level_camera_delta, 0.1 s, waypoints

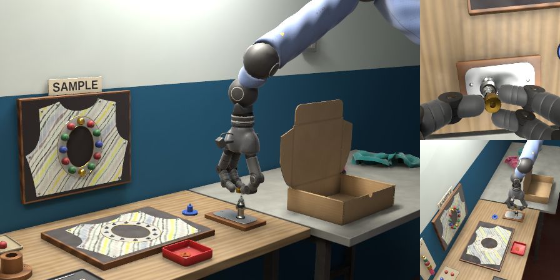R 89 439 1553, 0 100 0, -59 0 81, 10, tips 0 -17 158, 15 18 159, -15 13 160. Camera 526, 0 19 98, 100 -2 0

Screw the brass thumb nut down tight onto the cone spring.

R503504499500500500499t500500500i500500500m500499499
